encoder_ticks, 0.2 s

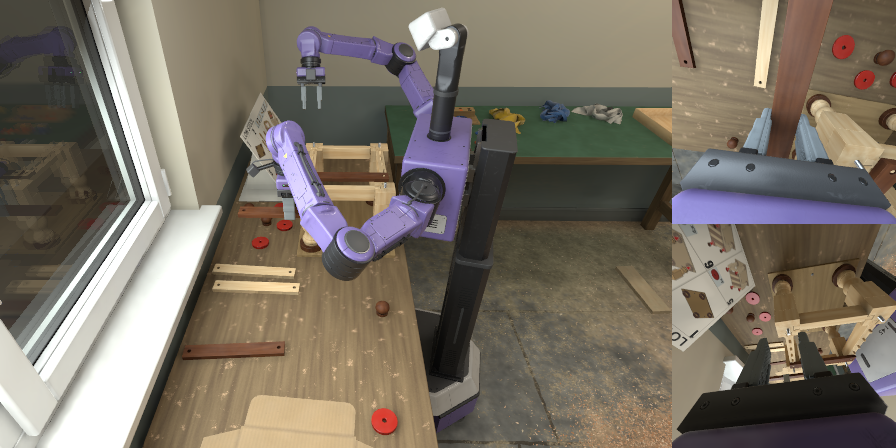R joints 138 41 62 81 110 114 73, 491 -165 342, -13 41 -90, -95 -31 0, 40. L joints 100 72 107 119 -16 -145 -57, 401 293 230, 0 1 -100, 26 -97 0, 35. Torso joints 686. Base. Camera 14 1183 897, 22 -77 -60, -96 -28 0
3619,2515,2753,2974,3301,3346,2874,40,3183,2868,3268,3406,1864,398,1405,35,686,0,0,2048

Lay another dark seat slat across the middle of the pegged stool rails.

3619,2516,2753,2975,3301,3346,2874,40,3306,2758,3217,3389,1972,378,1540,20,686,0,0,2048
